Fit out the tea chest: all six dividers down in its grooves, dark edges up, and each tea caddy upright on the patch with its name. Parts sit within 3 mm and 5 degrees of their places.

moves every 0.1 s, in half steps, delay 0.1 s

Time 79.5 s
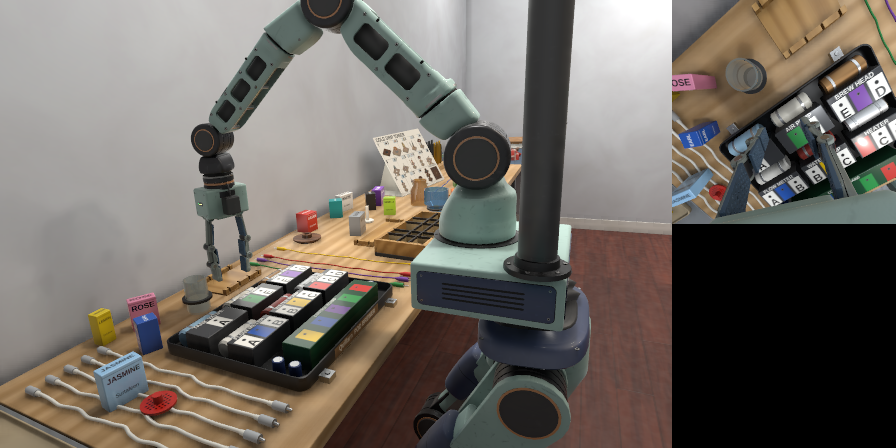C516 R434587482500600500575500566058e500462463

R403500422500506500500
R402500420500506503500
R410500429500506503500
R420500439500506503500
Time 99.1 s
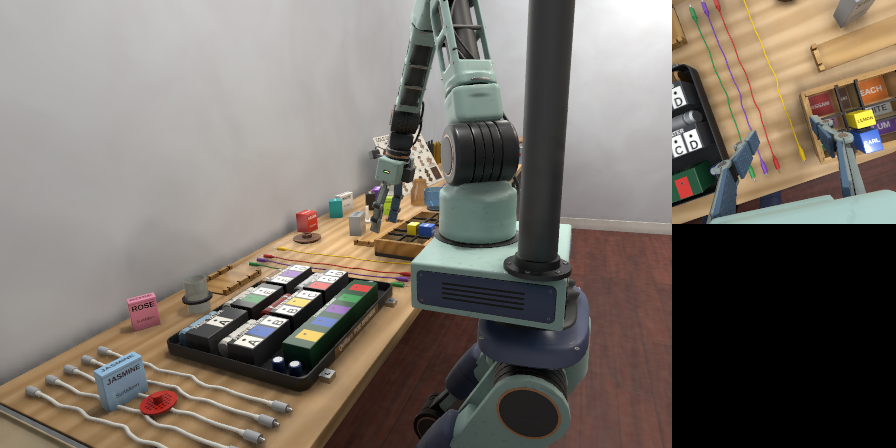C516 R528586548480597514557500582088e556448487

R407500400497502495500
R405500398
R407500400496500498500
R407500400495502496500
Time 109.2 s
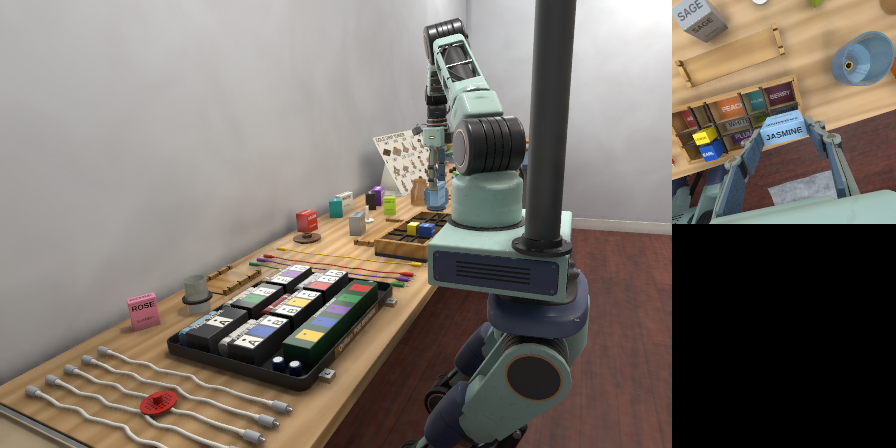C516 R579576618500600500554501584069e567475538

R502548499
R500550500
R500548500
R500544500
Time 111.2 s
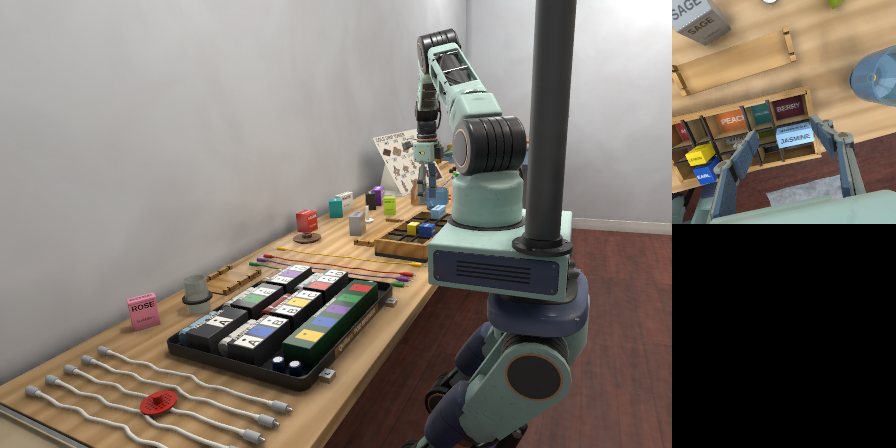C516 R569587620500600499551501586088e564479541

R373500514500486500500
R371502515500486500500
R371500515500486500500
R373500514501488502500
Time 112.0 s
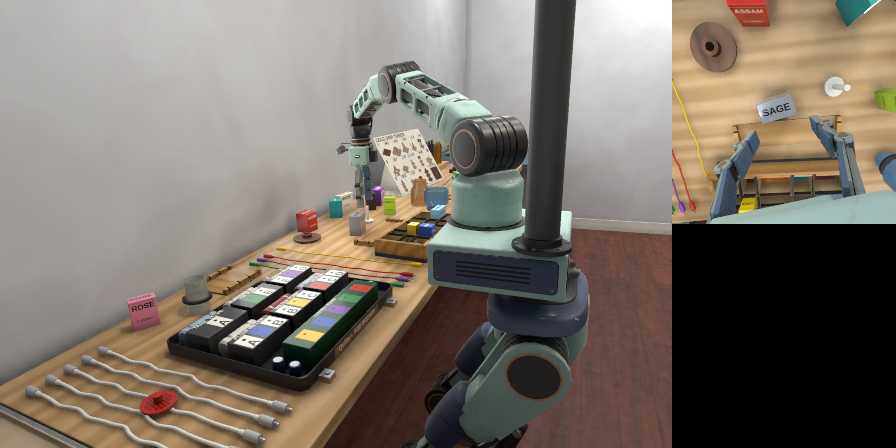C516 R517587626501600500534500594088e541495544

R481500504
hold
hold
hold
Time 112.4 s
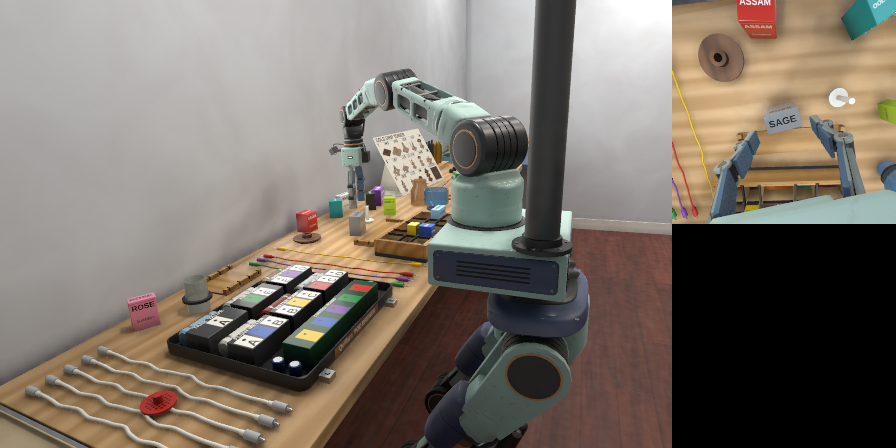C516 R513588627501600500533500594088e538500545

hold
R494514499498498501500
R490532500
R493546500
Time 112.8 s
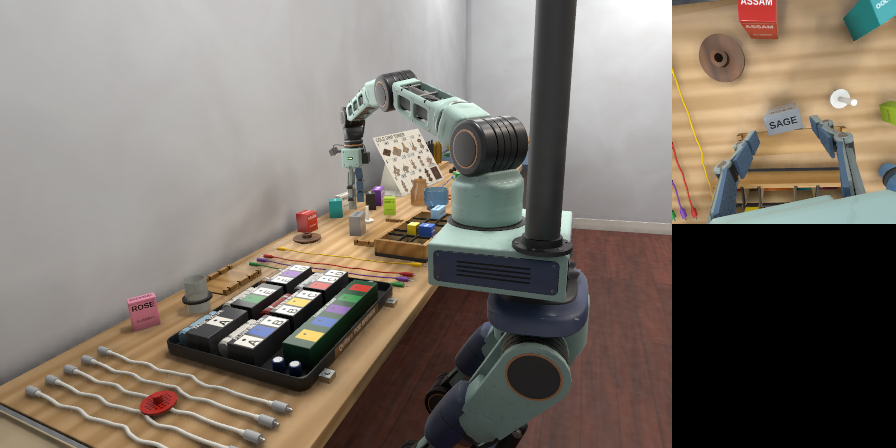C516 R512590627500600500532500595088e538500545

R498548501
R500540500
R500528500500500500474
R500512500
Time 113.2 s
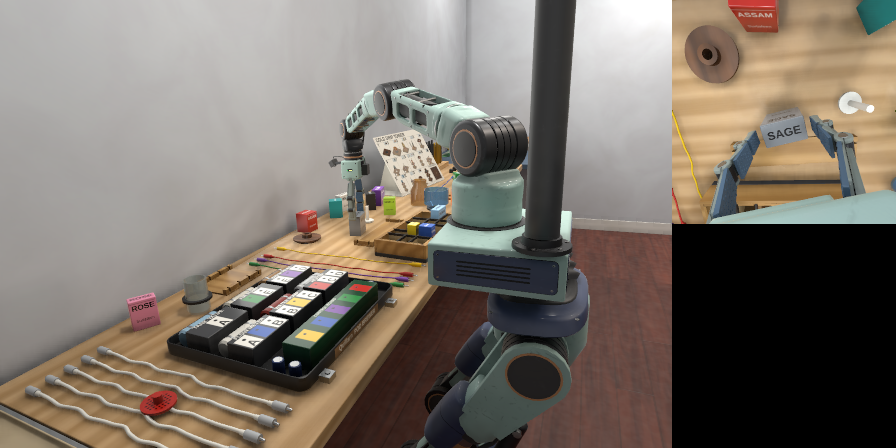C516 R512599627500600499532501595088e538506546

hold
hold
hold
hold
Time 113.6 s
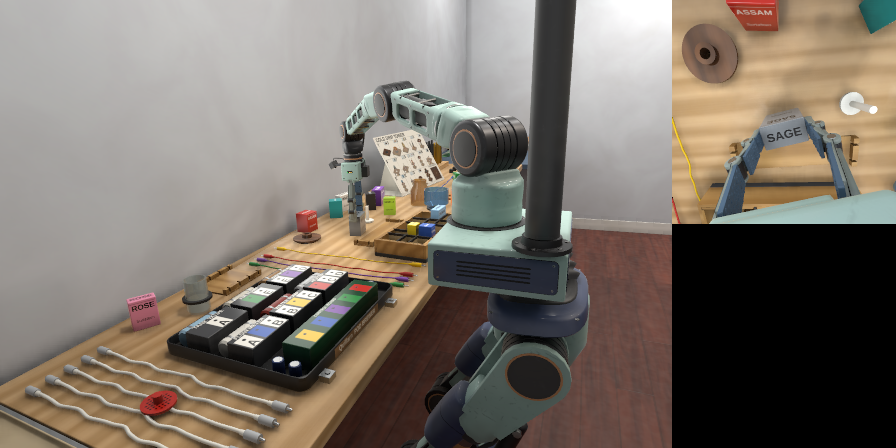C516 R511600627500600499532501595069e538507547

R502498499
R500482500500500500504
R500460500
R500426500
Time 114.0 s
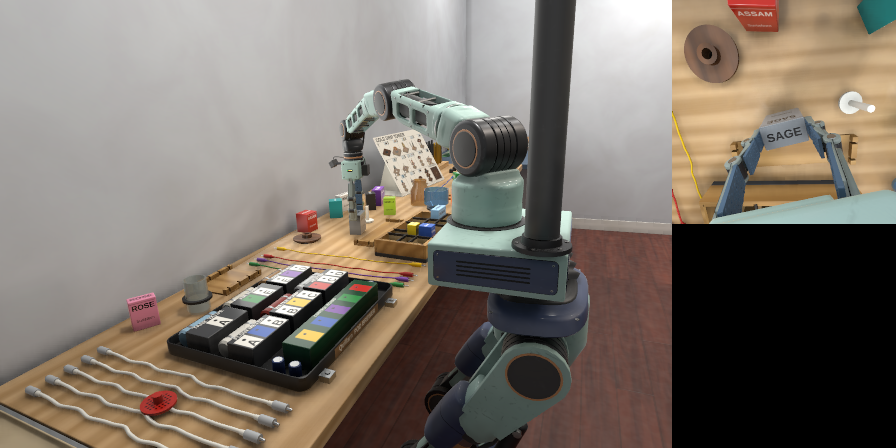C516 R512597627500600499532501595069e538506546

R506402498
R524406495500502500500
R547430491500506500500
R580464488498508501500
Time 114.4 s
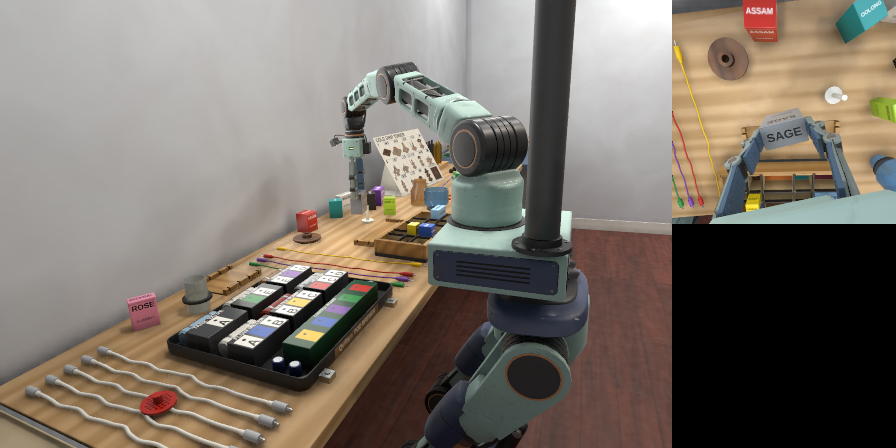C516 R515579626500600500533500594069e540496544

R608486482498510501500
R623498479500510500500e544440483
R629498477499512498500
R629498477499512498500
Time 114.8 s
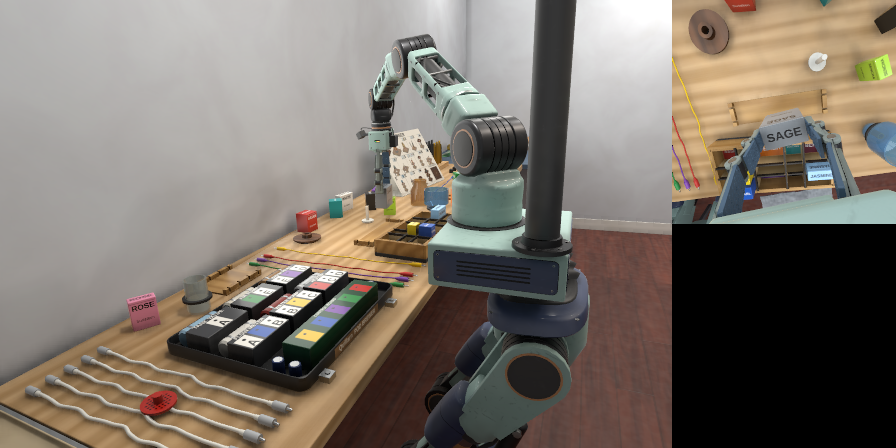C516 R539576622499600500540500592069e549481539

R630500479499512498500
R630500479499512498500
R627500478499510498500
R620498479500510500500
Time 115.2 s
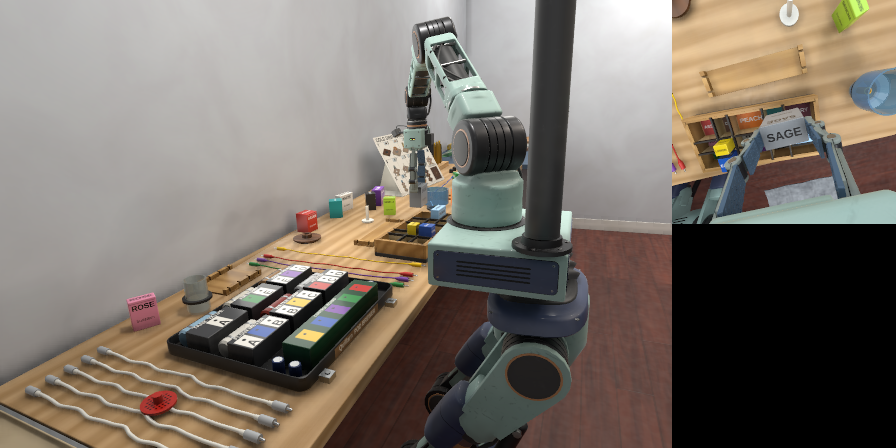C516 R567576617499600500548501588069e561473536

R605498482500510500500
R578500486499508498500
R547504491499504498500
R522502497
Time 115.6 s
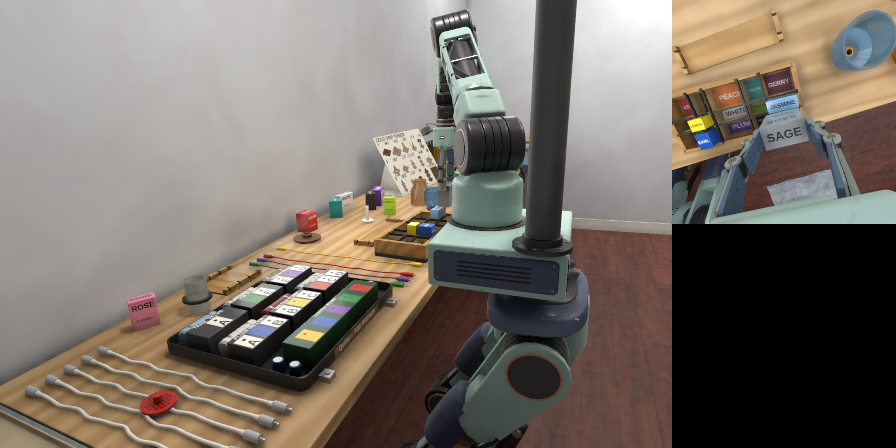C516 R586576613499600499553501585069e570471535

hold
hold
hold
R497518500502502499500
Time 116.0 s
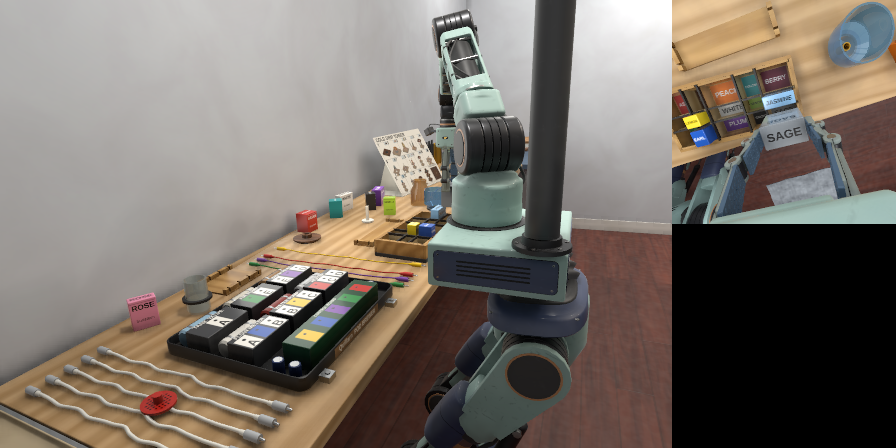C516 R588576613499600499554501584069e571471535

R497536500
R497548500
R497552500
R498548501
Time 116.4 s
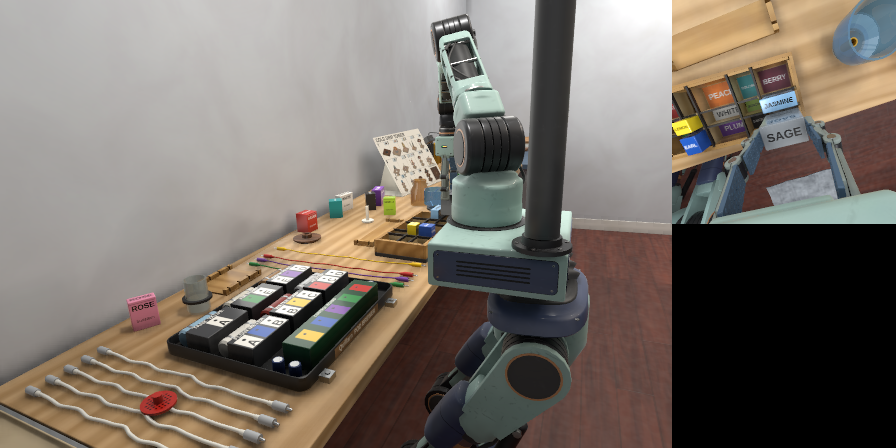C516 R588584613500600500554500584069e571473537

R500542500
R500538500
R500536500
R500526500
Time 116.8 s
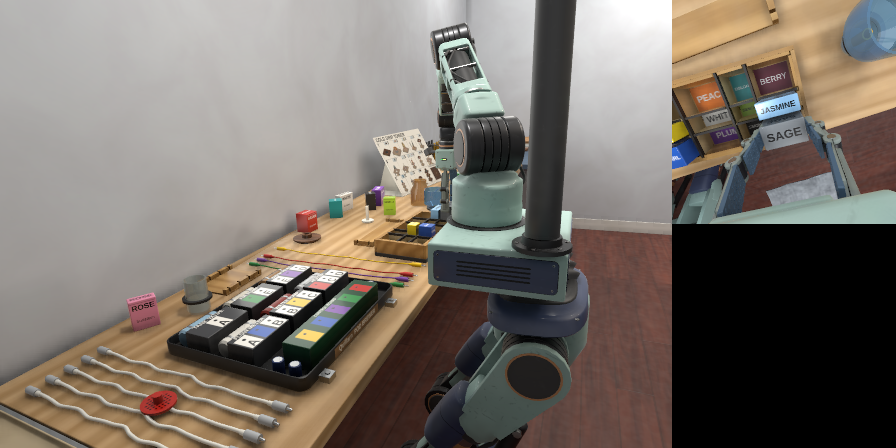C516 R588594613500600500555500584069e571477540

R500516500500500500511
hold
R500502500
hold
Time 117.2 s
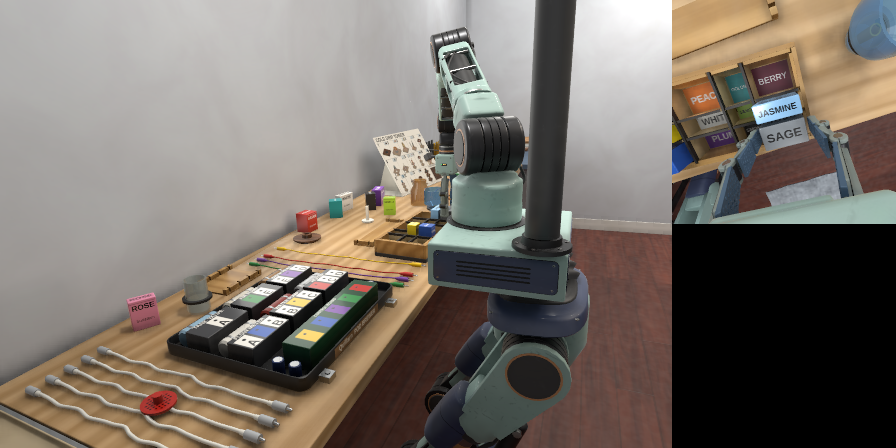C516 R588597613500600500555500584081e572479541

R500498500
R500482500
R500466500
R497452495
R486448490500498500466
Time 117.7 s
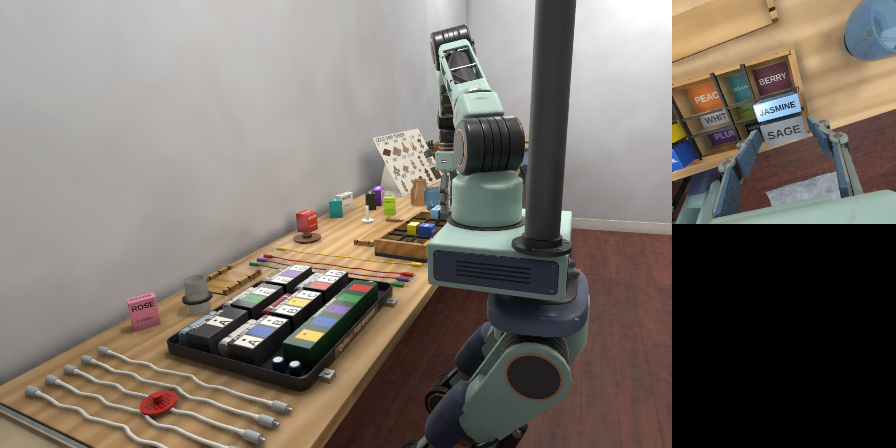C516 R588593613500600500555500584081e571477540

R463462475501494502500
R435486458502490503500
R408500440502486503500
R386500426501482504500
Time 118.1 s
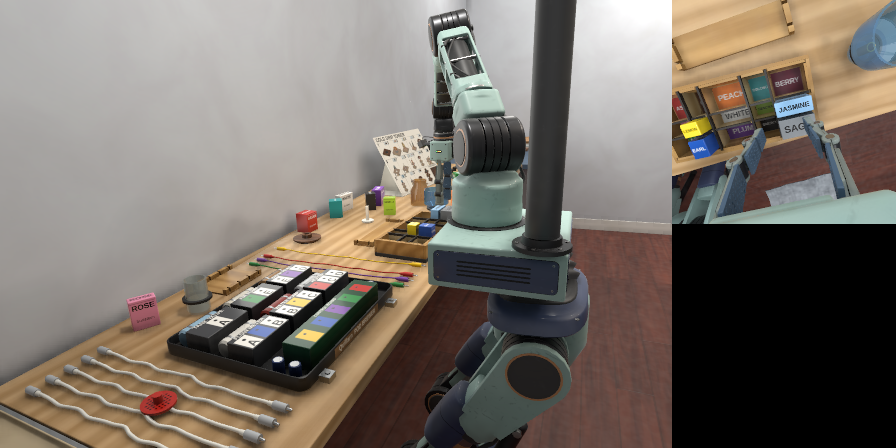C516 R580586607499600501551500586061e568469533

R377500420501480504500
R375500417501480504500e453460448
R376500419501480504500
R372500417499480506500
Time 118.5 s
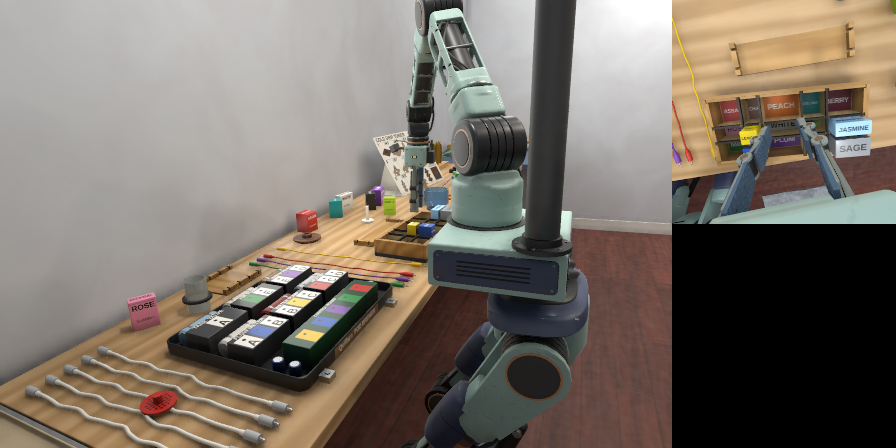C516 R554586591496600503538499592047e559459522

R376500419500480507500
R378500418500480507500
R375498417499480506500
R375500417499480506500
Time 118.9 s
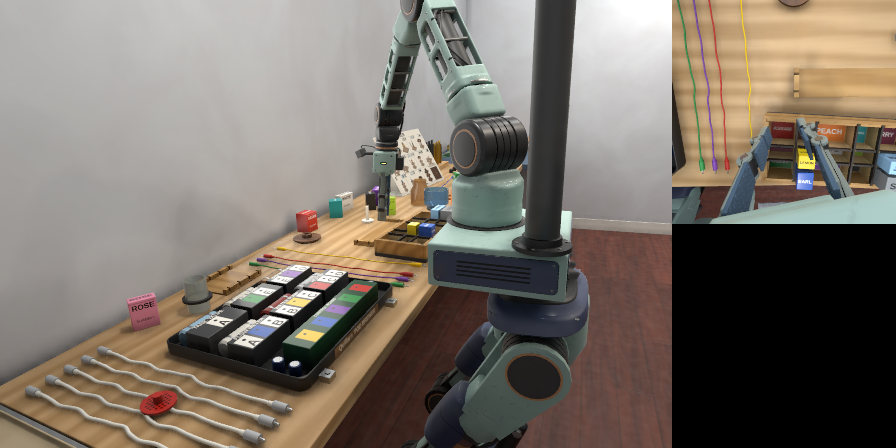C516 R530586575492600503525499597047e551453512

R375500417500482507500
R377500416500482507500
R376500419499480506500
R375500417499480506500
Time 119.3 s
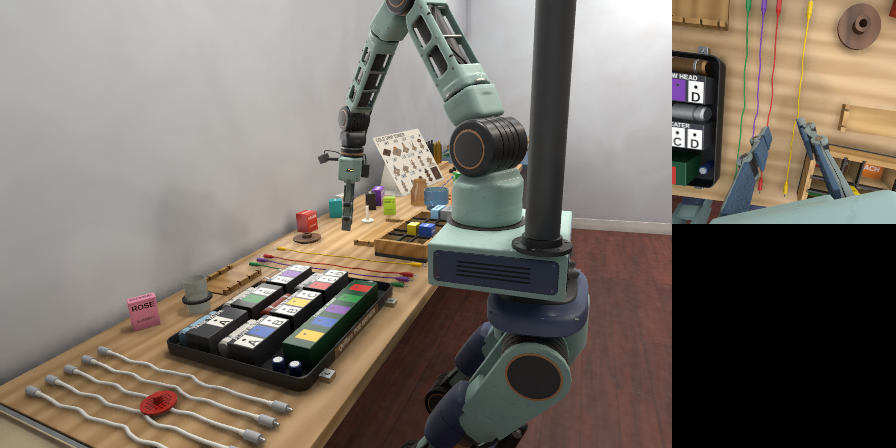C516 R499586555487599502510499600047e542452505

R374500415497480507500
R375500417499480508500
R376500419500480507500
R377498416499480506500
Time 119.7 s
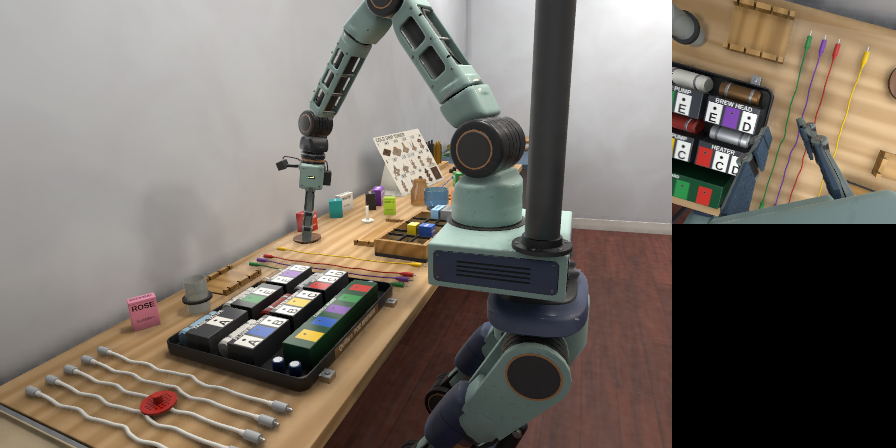C516 R472586537483599499494500600047e532454500

R377498416497480507500
R378500418499482508500
R376500419499482508500
R374500415499480506500
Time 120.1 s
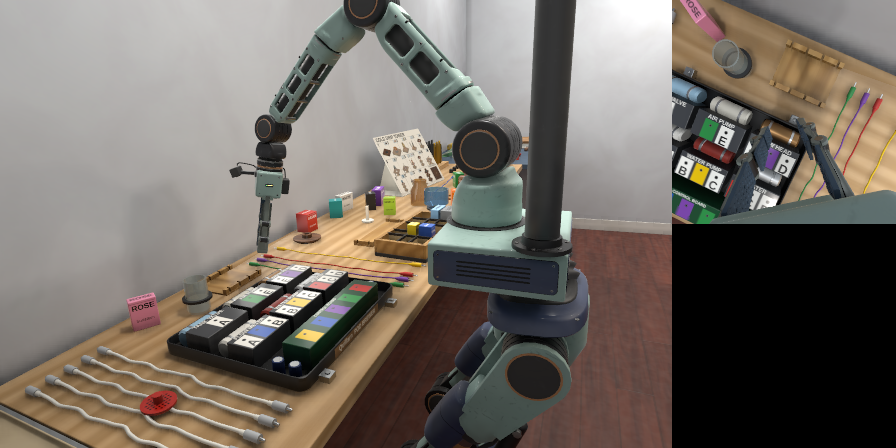C516 R445586519480598496480500598047e520459496

R378500418499480506500
R377500416497480507500
R377500416499480508500
R379502419499482508500e435570468
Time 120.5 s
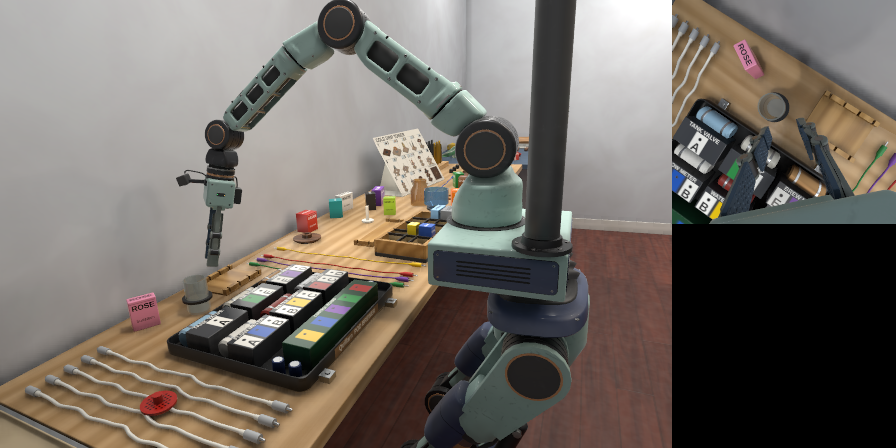C516 R418585501478597491465500594047e505470491

R385500425497482507500e437578466
R400500436497484507500
R429506455499490506500
R458510471498494504500
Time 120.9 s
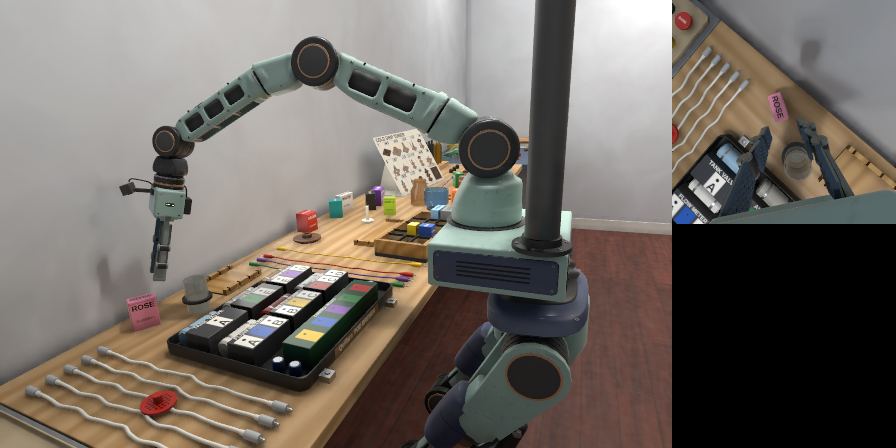C516 R393586485476596487453500588047e492487484

R479508488
hold
hold
hold
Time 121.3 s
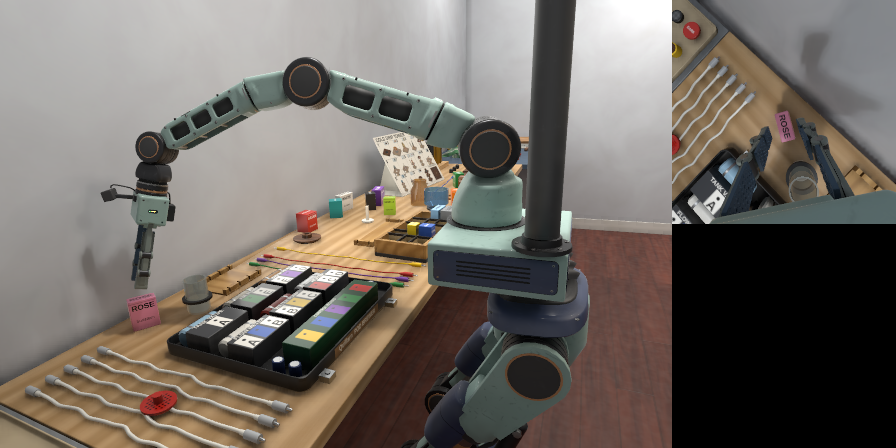C516 R387587481475596485450500587047e488494482

hold
hold
R497514500500498500500
R496530498500496500500
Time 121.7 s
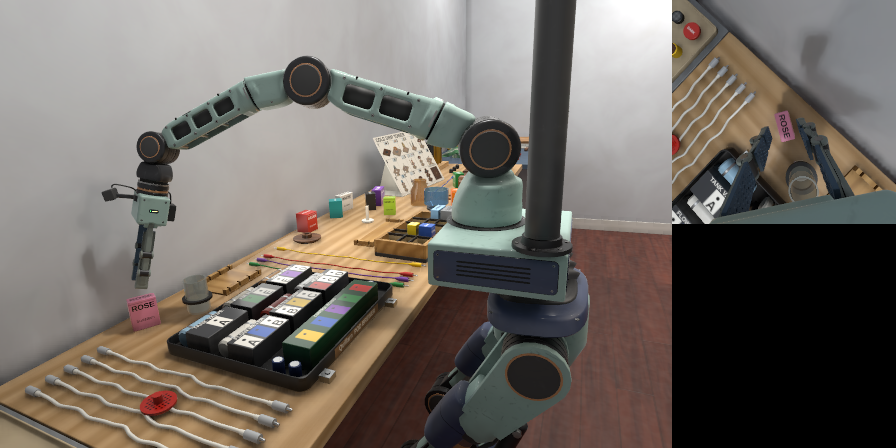C516 R387587481474595485450500587047e488494482

R499544498
R500546500
R500538500
R500526500501500502474
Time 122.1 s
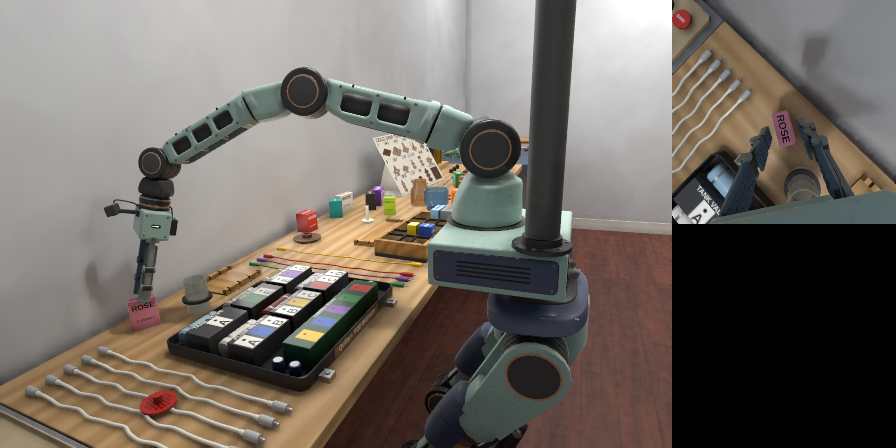C516 R387596481475596485449500586047e486499483

R500512500
R500504500
R500500500
hold
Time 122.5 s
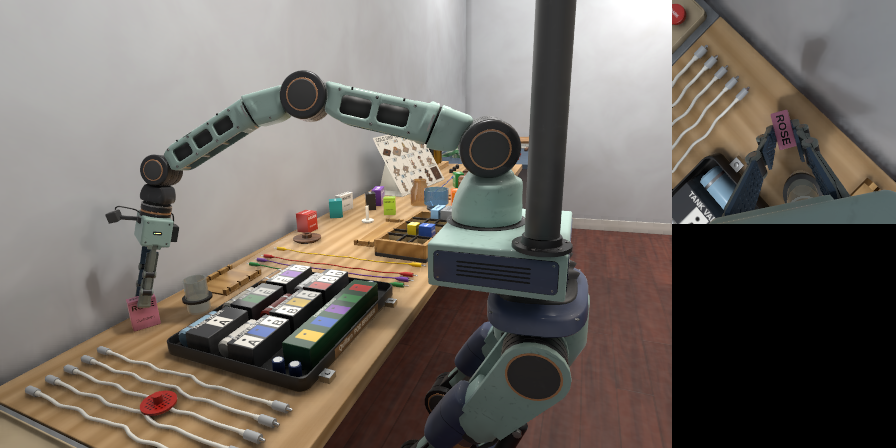C516 R387599481474595485449500586028e486500483

hold
R500496500
R500482500500500500504
R500462500
R500432500
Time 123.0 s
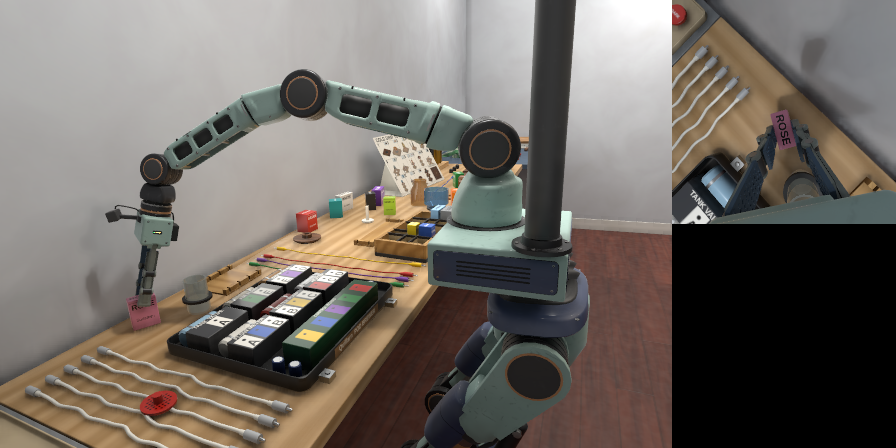C516 R387599481474595485449500586027e486499483

R503408498
R515402487499498498500
R532418470499494498500
R557454449502490499500
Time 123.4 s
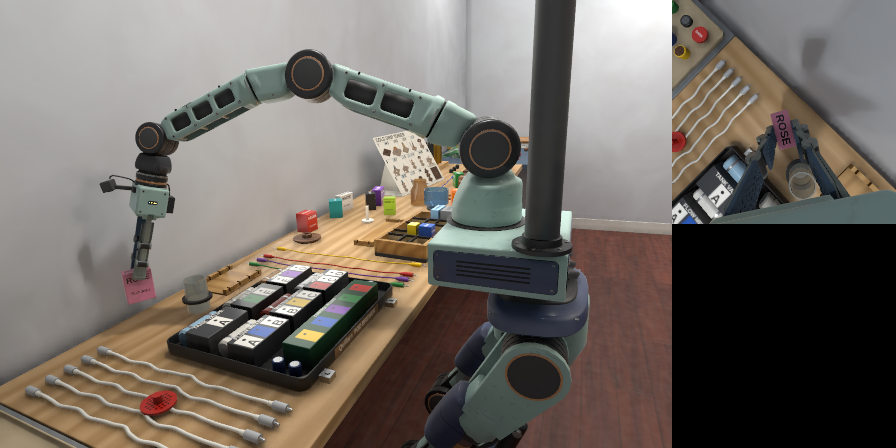C516 R388580479474595485448500586027e490489482

R577482433502486499500
R589496422499484498500
R593498417499484498500
R598500413499484498500
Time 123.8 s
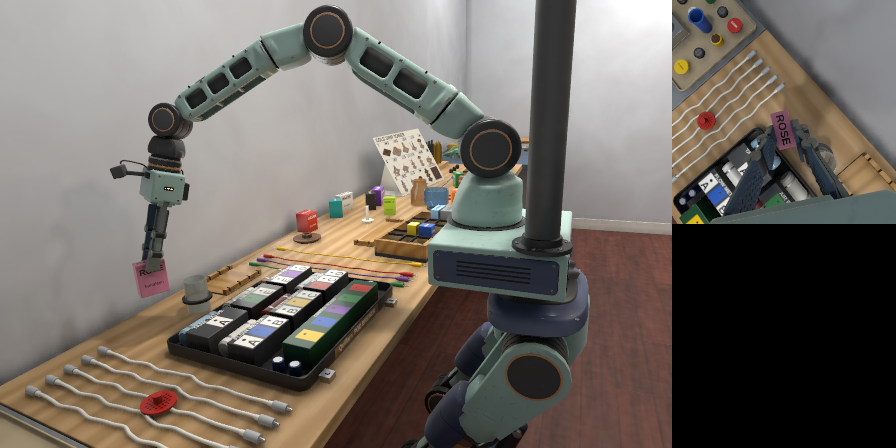C516 R403574466475595483441499580027e501471478

R598500413500482497500
R596500417500482497500
R597500416499484498500
R598500413499484498500
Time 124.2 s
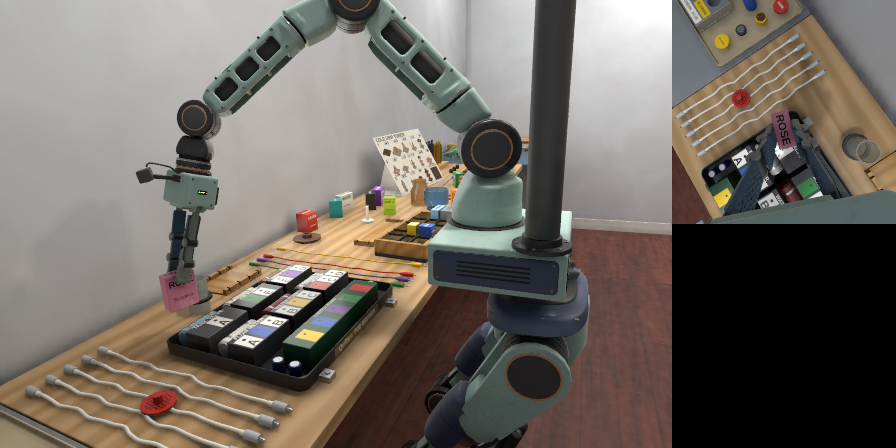C516 R424574447478595480431499572027e512459473

R598500413499482498500
R596500414500482497500
R596500414500484497500
R589500422499484498500
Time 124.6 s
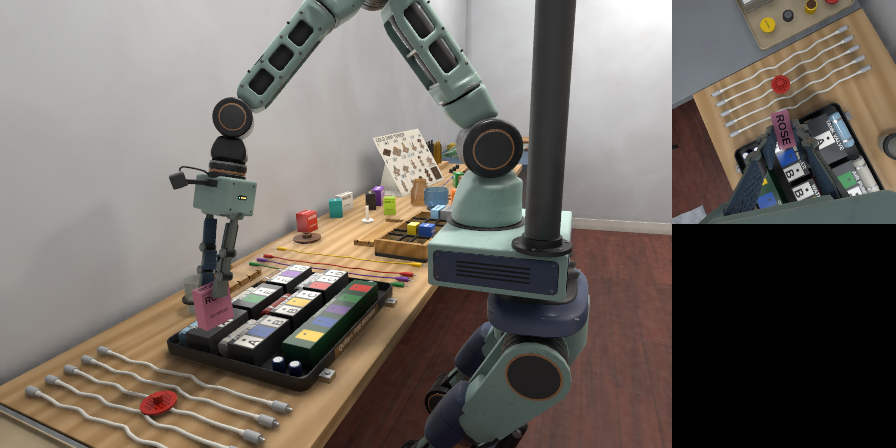C516 R443574431480595478423499564027e523451467

R577500433499486498500
R556500451499490498500
R534500468499494498500
R515500487
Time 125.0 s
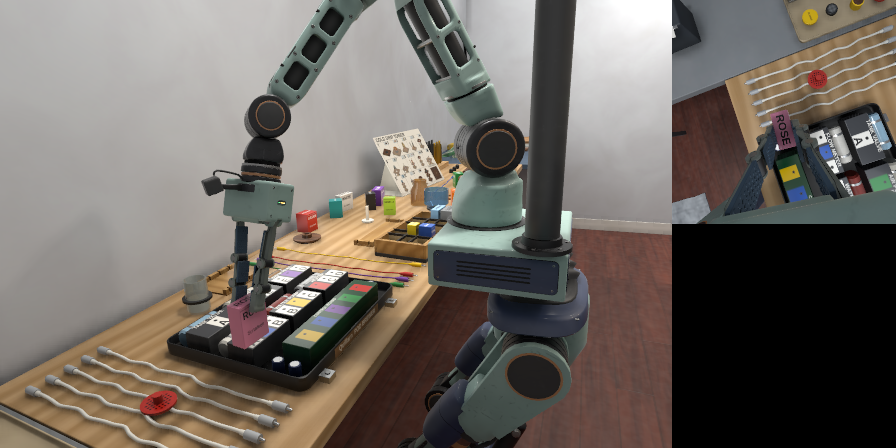C516 R462574414483596476417499555027e530447462

hold
hold
hold
hold
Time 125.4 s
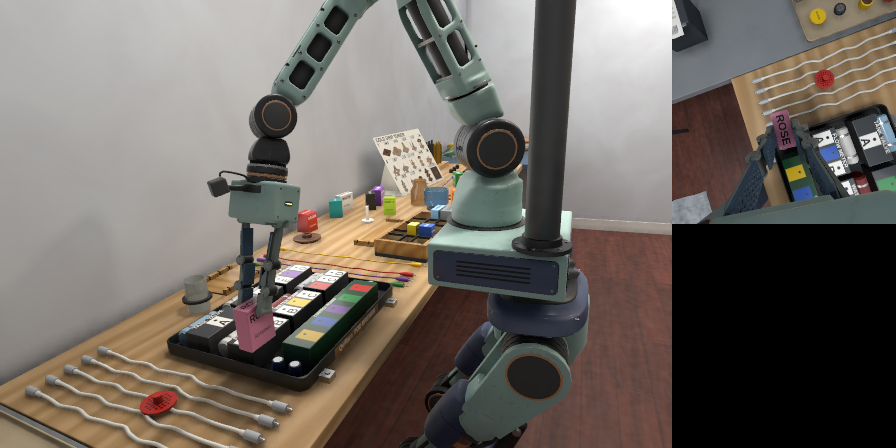C516 R464574412484596475416500554027e530447461

B500499500
B500497500
R500500500 B500495500
B500493500
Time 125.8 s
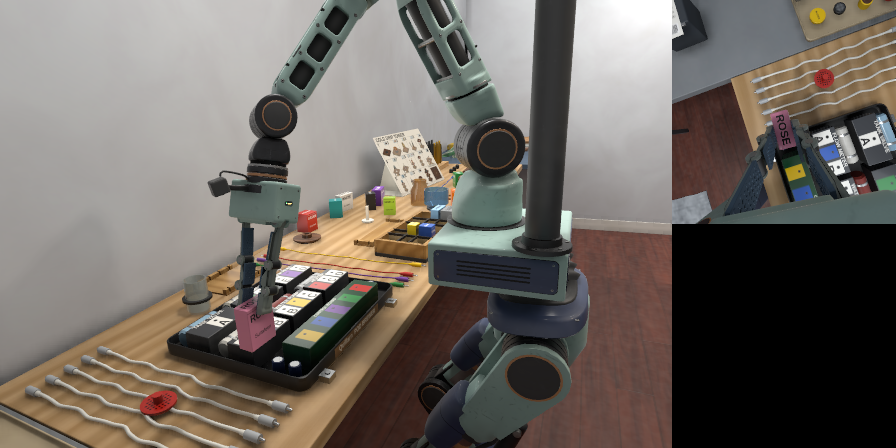C516 R464574413484596475416500554027e531447462

B500491500
B500489500
B500487500
B500485500
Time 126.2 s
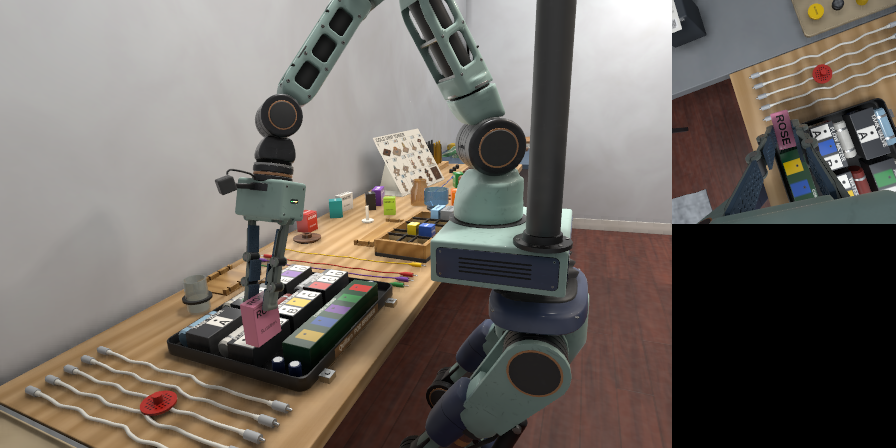C516 R466574416484596475416500554027e532447465

B500483500
B500481500
B500479500
B500477500
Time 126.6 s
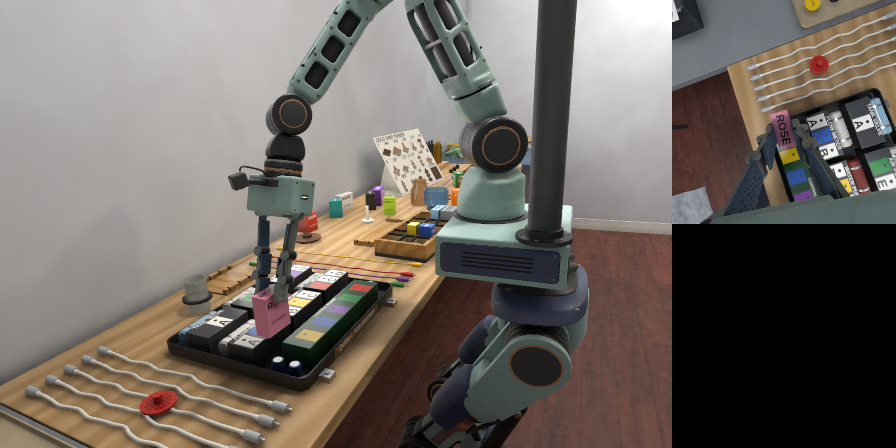C516 R470574423484596475416500554027e536447472

B500476500
B500475501
B500473501
B500471500
